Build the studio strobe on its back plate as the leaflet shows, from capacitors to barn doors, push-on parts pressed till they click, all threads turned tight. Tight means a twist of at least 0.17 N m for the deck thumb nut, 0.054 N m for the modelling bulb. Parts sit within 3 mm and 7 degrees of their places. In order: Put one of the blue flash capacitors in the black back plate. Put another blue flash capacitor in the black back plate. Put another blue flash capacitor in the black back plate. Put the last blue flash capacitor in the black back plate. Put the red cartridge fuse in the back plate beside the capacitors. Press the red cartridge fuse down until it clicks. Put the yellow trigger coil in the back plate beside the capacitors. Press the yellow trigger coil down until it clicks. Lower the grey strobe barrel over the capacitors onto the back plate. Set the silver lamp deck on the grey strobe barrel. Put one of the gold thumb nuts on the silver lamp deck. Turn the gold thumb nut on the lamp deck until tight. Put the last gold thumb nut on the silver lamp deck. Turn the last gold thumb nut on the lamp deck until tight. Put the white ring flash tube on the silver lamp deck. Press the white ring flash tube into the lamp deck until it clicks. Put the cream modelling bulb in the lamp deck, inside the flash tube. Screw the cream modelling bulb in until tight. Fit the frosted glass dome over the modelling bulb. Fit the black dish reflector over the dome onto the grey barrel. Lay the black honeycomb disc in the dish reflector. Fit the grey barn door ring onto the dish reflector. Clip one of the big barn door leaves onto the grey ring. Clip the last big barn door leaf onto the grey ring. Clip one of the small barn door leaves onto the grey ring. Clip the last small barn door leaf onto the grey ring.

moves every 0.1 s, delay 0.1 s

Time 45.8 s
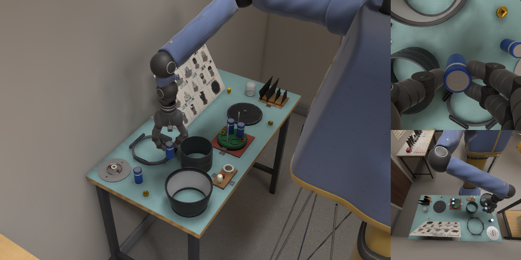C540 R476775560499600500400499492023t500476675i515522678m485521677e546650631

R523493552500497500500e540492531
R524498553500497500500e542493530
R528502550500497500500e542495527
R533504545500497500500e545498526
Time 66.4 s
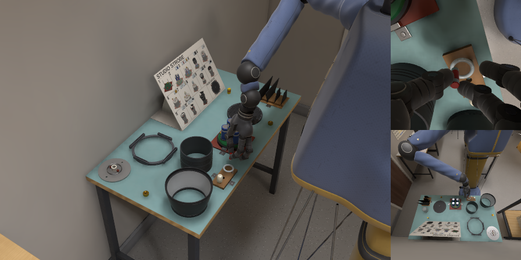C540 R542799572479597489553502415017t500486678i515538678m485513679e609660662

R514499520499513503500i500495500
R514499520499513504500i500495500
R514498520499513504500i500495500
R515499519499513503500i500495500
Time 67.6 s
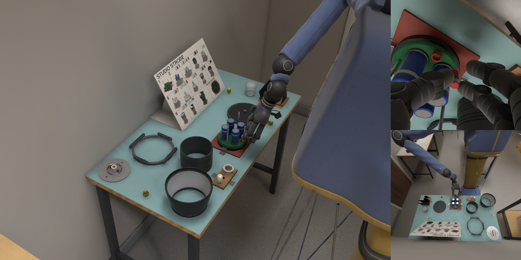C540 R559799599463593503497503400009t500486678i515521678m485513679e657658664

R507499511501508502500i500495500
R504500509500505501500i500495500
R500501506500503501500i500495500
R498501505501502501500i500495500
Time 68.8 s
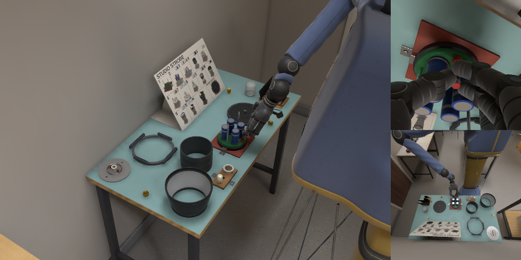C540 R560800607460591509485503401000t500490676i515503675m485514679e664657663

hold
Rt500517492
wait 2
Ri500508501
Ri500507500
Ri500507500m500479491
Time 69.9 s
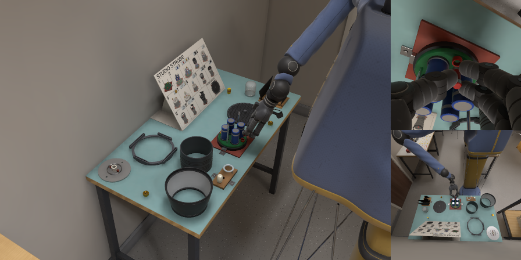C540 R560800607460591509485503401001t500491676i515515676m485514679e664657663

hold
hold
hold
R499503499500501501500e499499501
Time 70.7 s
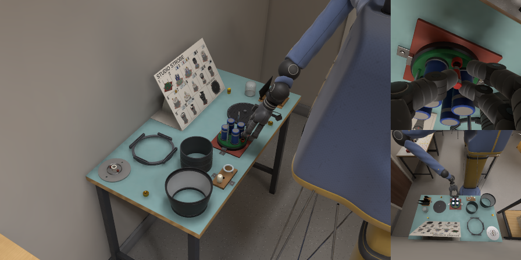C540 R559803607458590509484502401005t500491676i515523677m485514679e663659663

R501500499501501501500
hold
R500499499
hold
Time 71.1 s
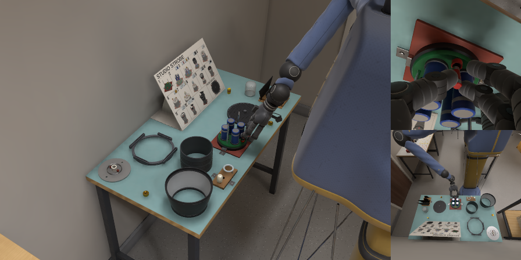C540 R559803607457590510483503401005t500491676i515523677m485514679e663660663

hold
hold
R500499499
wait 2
R499500499499500500500
R499502499
hold
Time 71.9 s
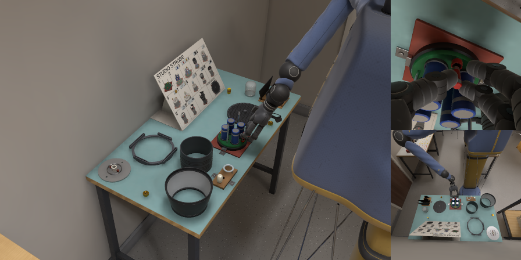C540 R558804607457590509483502401005t500491676i515523677m485514679e662660663

R500500499
R501500498
R503500497500499500500
hold
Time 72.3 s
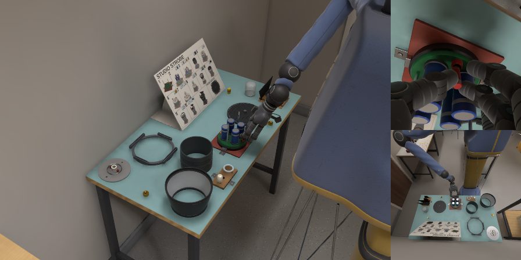C540 R558805607457590509483502401005t500491675i515523677m485515679e662660663

R501500498
hold
hold
R500500499499500499500
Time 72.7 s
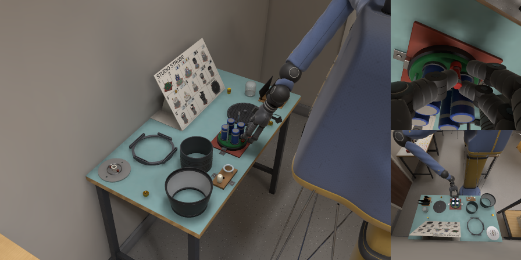C540 R559805606457590508484502401005t500491675i515523677m485515679e663660663

R499500500498500497500
R498500500498500496500
R498500500498500496500
R498501500498500496500
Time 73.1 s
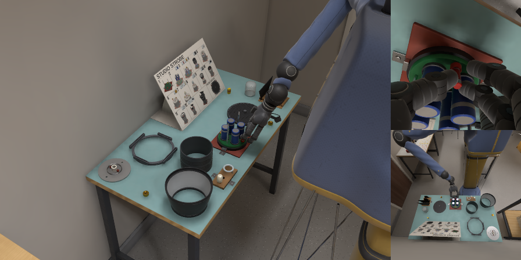C540 R558806607460591506484500401005t500491675i515523677m485515679e660660663

R499501500498500496500
hold
R500499499
hold
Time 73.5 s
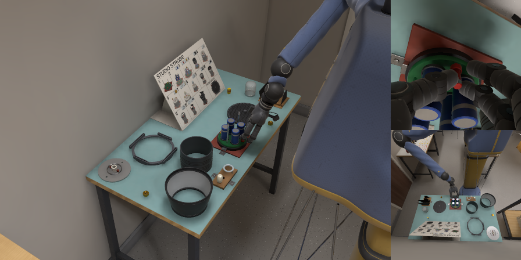C540 R558806607464593504484498401005t500492675i515523677m485515680e658659664

hold
Rt500493503i500510501m500507500
Rt500490503m500506499
Rt500487504i500510501m500506499
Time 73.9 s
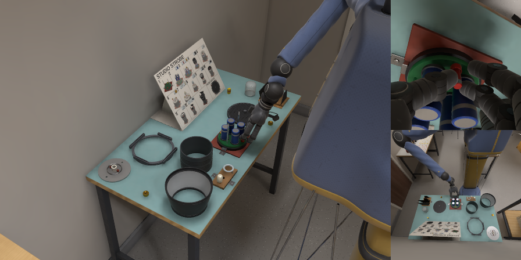C540 R558806607464593504484498401006t500491675i515524677m485515680e657659664

Rt500492502i500508500m500507499
Rt500502500m500509500
Rt500508498m500510501
Rt500514495m500511501
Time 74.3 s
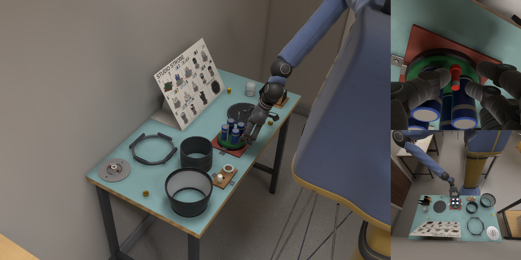C540 R558806607465593504484498401026t500483678i515536678m485525678e657659664

Rt500508497m500510501
Rt500501500m500509500
Rt500496501m500509499
Rt500494502m500509499
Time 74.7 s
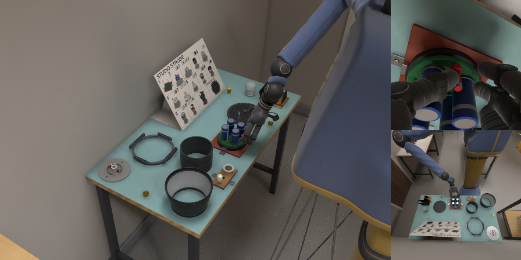C540 R558806607465593504484498401023t500491676i515537678m485537679e657659664

Rt500497501m500509499
hold
R501499498
R506497495
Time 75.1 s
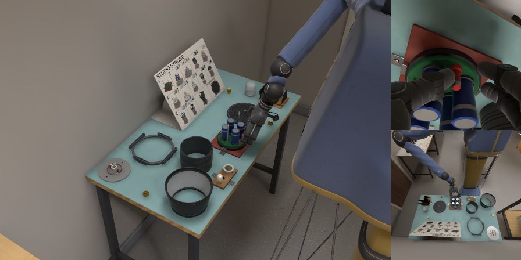C540 R558806607465593504484498401032t500487677i515537678m485546678e657659664

R511496492
hold
R502498497
hold
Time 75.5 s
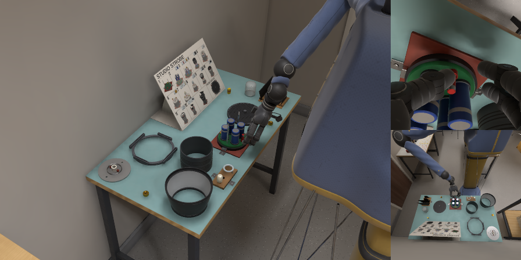C540 R561806605464593504484498401032t500488677i515537678m485547678e660659664

hold
R502494503499506494500t500482500i500494500m500484500
R505490507497512489500t500472500i500503500m500493500e476490504
R505488511497515486500t500469500i500510500m500501500
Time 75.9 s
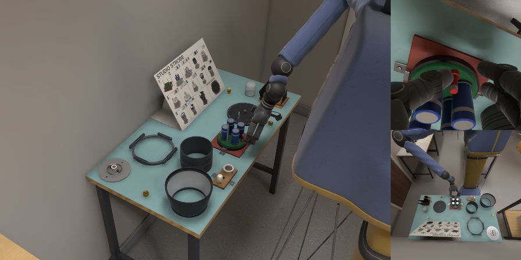C540 R562804606470595505478498402035t500480677i515535678m485541679e658659664

R505487514496516484500t500479499
R503488515495516484500i500508500
R502491515496515485500
R500497511497511489500
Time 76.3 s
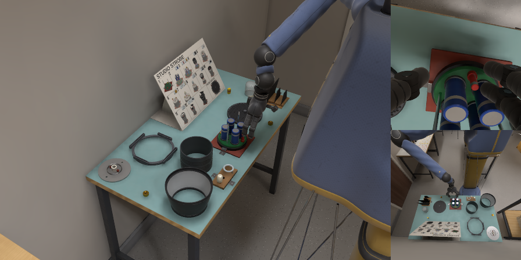C540 R564800613491600502456498410069t500454676i515545678m485545678e646654666

R499502506498507493500
R499504503499503496500
R500505500
R501506499
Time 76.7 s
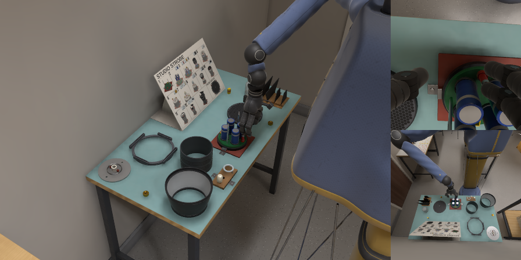C540 R564801615500600499448499414070t500453676i515545678m485545678e639654666

R501508500
Rm500502501
Rm500503502
Rm500503502
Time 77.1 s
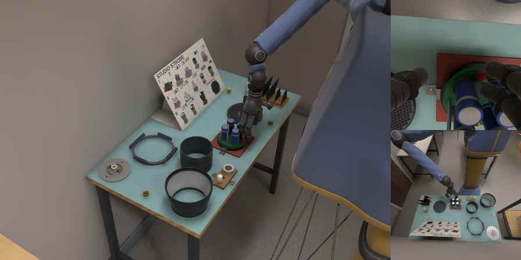C540 R564802615499600498449498414069t500453676i515545678m485544676e640654666

hold
R501504499t500504500i500496500m500497502
R501499499t500512500i500488500m500489502
R502493499
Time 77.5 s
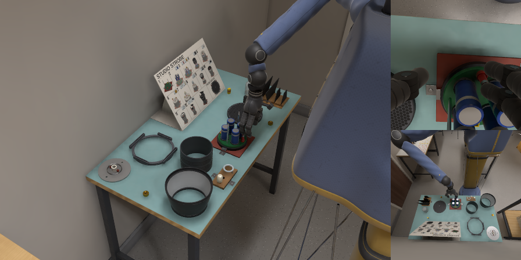C540 R564802615499600498449498414067t500455676i515544678m485544677e641654666

R502489498t500512500i500488500m500488500
R503484497t500512500i500488500m500488500e501491501
R503477499t500511500i500488500m500488500e506488501
R502473505501501500500t500504499i500496499m500495499e513487501
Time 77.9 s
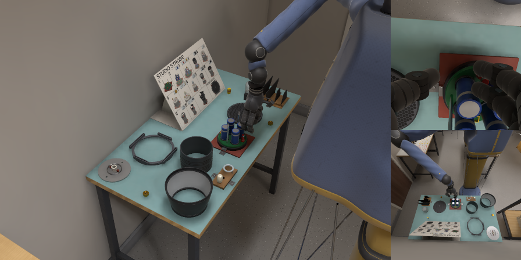C540 R565797615500600500448500414037t500470676i515529678m485530678e641652666

R505476522502503501500t500502500i500497500m500498500e526487500
R510482540504505503500t500503499i500497499m500497499e537485498
R513490550505506504500t500511497i500491498m500491498e543489496
R513496554505506504500t500501500i500499500m500499500e541495494
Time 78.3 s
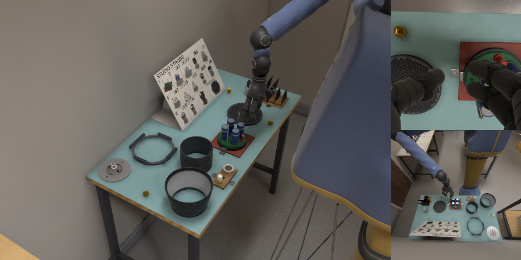C540 R568788628497600504444501417027t500475676i515524678m485525678e652645666

R511499556506507504500t500507499i500494499m500495499e536497494
R508501555506507504500t500496502i500503501m500503501e529497495
R503503555506506504500i500502501m500501501
R498505555507506503500i500503501
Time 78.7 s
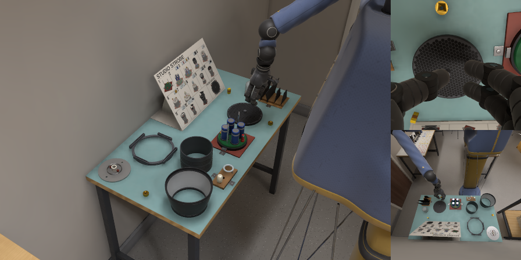C540 R571788654492599512435504424019t500479675i515520677m485521677e667643664

R492509555507507503500
R485511552507507504500
R479513550507507504500e479506504
R474515547507506503500e469508505
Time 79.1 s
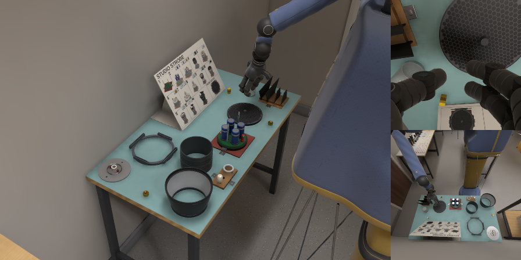C540 R566793679489597521427507431024t500476676i515522678m485523678e667645664

R471516546508506503500e466513504
R471517544507506503500e464515503
R473514539506505503500e465515502
R476512533506505502500e468513501
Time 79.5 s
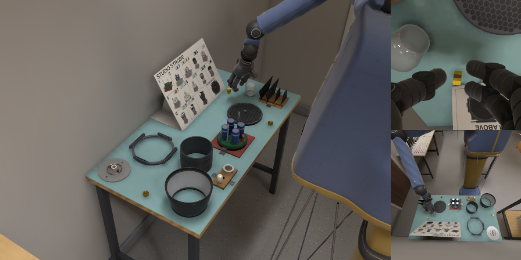C540 R554801700488594531421509439024t500476676i515522678m485523678e652649666

R483509523505504502500e476512500
R488505514504502502500e481507500
R495501506e489504500
R497498500e496506499
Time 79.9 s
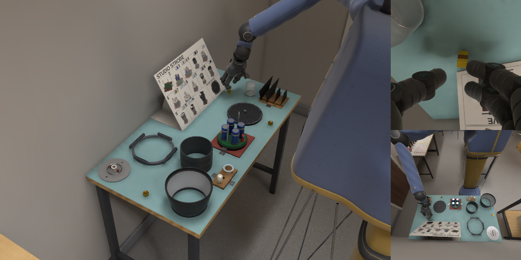C540 R547805710487592536418511444024t500476676i515522678m485523678e642652666

Re498506499
hold
hold
hold
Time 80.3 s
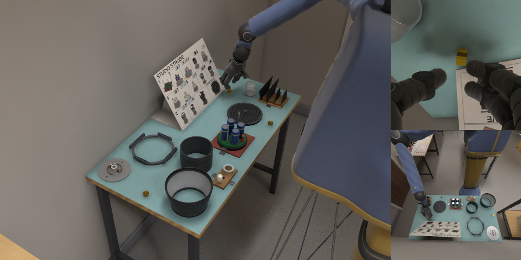C540 R547805710487592537418511444024t500476676i515522678m485523678e642653666

R501499497500492500500
R503500496500484500500
R505500496500481500500
R504501496500479500500
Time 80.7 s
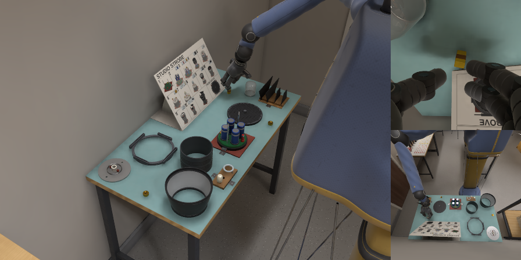C540 R547806709482592534428511431024t500476676i515522678m485523678e645652666

R503507497500482501500e504500500
R502515497500486501500e496505500
R501518498500492500500e493511499
R501518498e492513498
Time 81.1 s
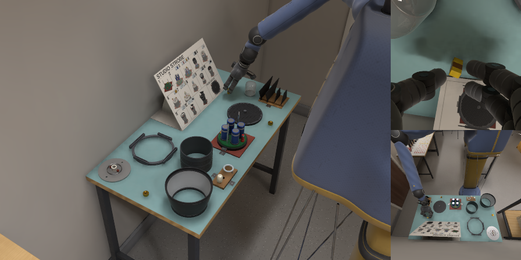C540 R548811708474592529447511416024t500476676i515522678m485523678e648652666

R500510498e492509499
hold
hold
R501497499
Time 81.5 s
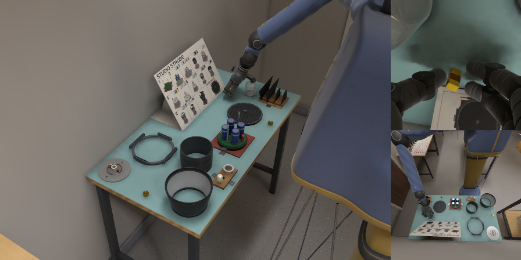C540 R548816708474592528448511415024t500476676i515522678m485523678e646655666

hold
hold
R500498500501501500500
R500498501
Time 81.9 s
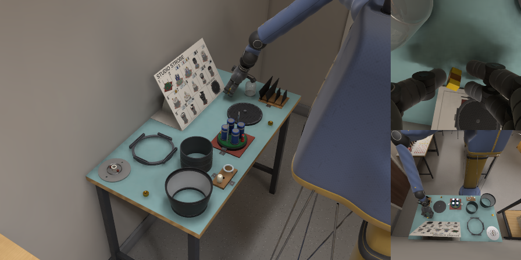C540 R548815708474592528448511416024t500476676i515522678m485523678e646655666

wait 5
R501498499
hold
hold
hold
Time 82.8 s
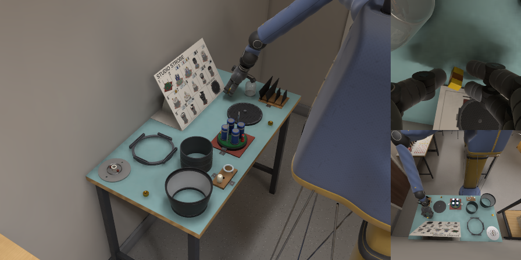C540 R548815709474592529447512416024t500476676i515522678m485523678e646655666

Rt500504500i500496500m500495500
hold
Rt500504500i500496500m500495500
Rt500504500i500495500m500495500
Rt500504500m500495500
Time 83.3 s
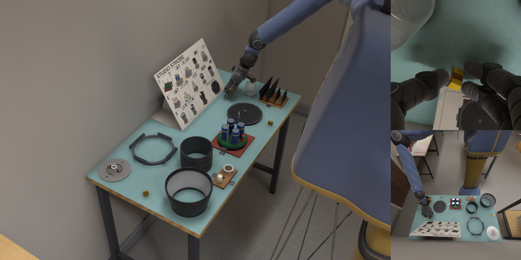C540 R548815709474592529447512416016t500480676i515518678m485518678e646655666

Rt500504500i500495500m500495500
Rt500501500i500495500m500499500
Rt500499500i500495500
Ri500495500
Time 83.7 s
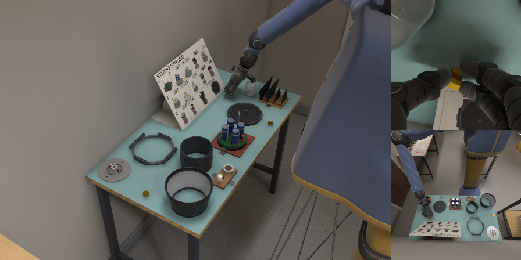C540 R548815709474592529447512416009t500483677i515513678m485516679e646655666

Ri500495500
Rt500501500i500500499m500498500
Rt500510496i500495497m500492497
Rt500518492i500490494m500486494
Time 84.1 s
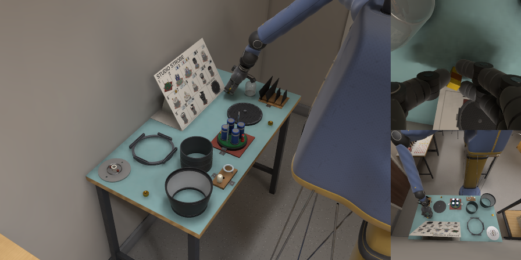C540 R548815709474592529447512416008t500482677i515509677m485515679e646655666

Rt500522489i500485493m500481491
Rt500519491
Ri500493497m500478490
Rt500516493i500495498
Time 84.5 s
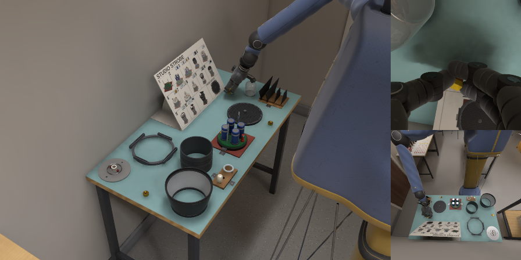C540 R548815709474592529447512416000t500488674i515499673m485516679e646655666

hold
hold
Ri500510502
hold
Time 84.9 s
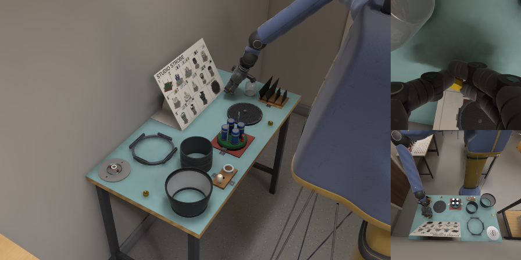C540 R548815709474592529447512416000t500488675i515499673m485516679e646655666

Ri500510502
Ri500511503m500477490
Ri500512503
Ri500512502
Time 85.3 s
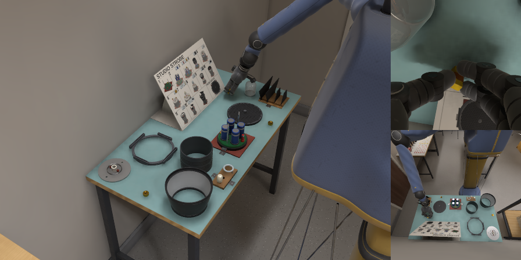C540 R548815709474592529447512416003t500488674i515510675m485516679e646655666

Ri500511502
hold
hold
hold
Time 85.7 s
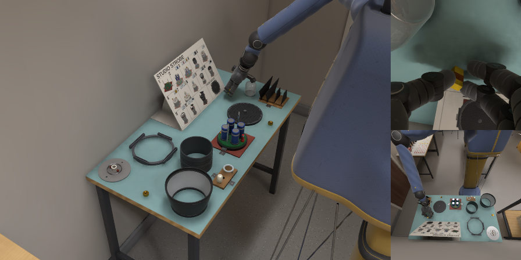C540 R548815709474592529447512416010t500488674i515524678m485516679e646655666

R500489494500495501500
R498482488501487501500
R496484481501477501500e520498498
R494491474501469501500
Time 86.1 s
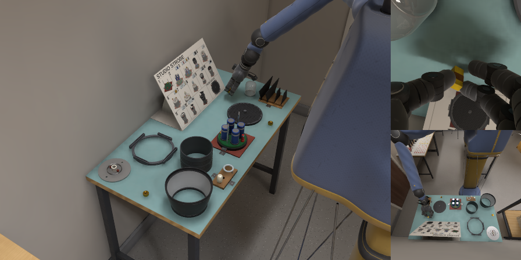C540 R547811705469591526459512410010t500488674i515525678m485516679e650653666

R495495473502465501500
R493496472502464502500
R493495472501463502500e505504499
R493495473500464502500
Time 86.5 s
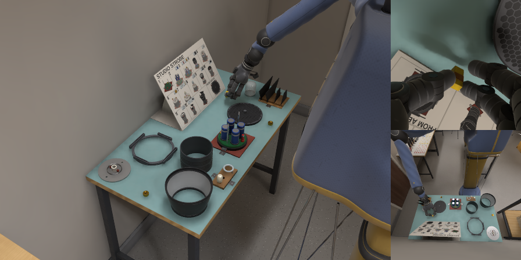C540 R544809693458590509511515402010t500488674i515525678m485516679e655652665

R493495472500464502500
R492495472500463502500
R492495473500463502500e483505501
R492496472499464502500e478505501
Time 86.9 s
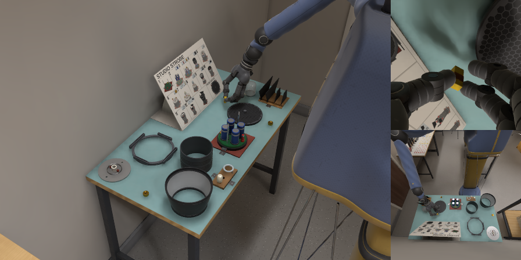C540 R541808681457589486561517423010t500488674i515525678m485516679e654651666

R492496472499464502500e465500503
R490495472499463502500e461504502
R491495472498463502500e456505501
R492496471498464501500e454506499
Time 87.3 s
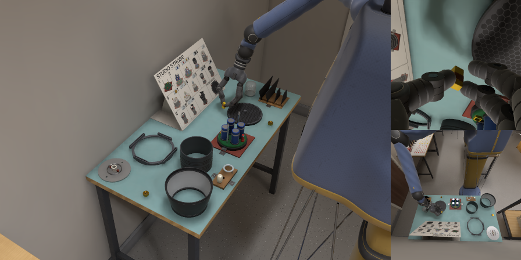C540 R538806668468588464592519466010t500488674i515525678m485516679e643652666

R490495472499464501500e446503498
R490496471498463500500e441505494
R489495471498463500500e439510492
R490496470498464500500e437507489
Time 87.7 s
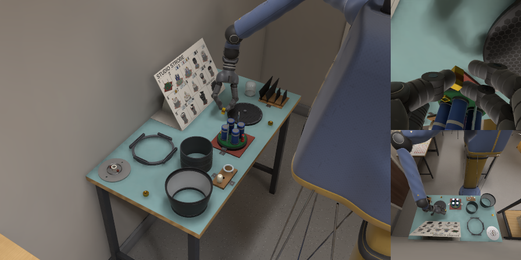C540 R534805656491586450596522520010t500488674i515525678m485516679e623652666

R490495469498463499500e432505485
R490495470498463499500e430506482
R489495469498463499500e430505478
R489495468498463498500
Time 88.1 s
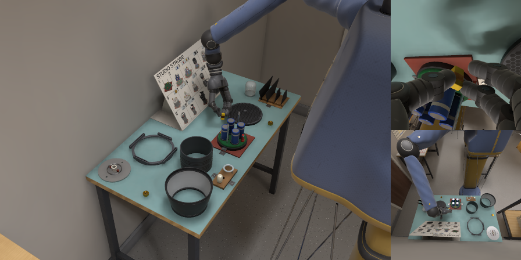C540 R531804643518585450571524566010t500488674i515525678m485516679e599654661

R490495468499463498500
R491495469499464498500
R492495472499467498500
R494497475499472498500
